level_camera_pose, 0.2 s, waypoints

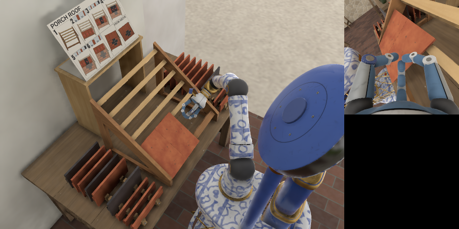R 55 1260 1015, -68 45 -58, -13 71 69, 7, tips 0 -16 142, 8 5 139, -8 4 139. Base. Camera 2173, -1 78 63, 100 1 0
R514815504432545442487571569007t500500500i500500500m500500500 B500500500

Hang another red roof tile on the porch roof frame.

R506806499438551440483565574039t500488505i516509508m484509508
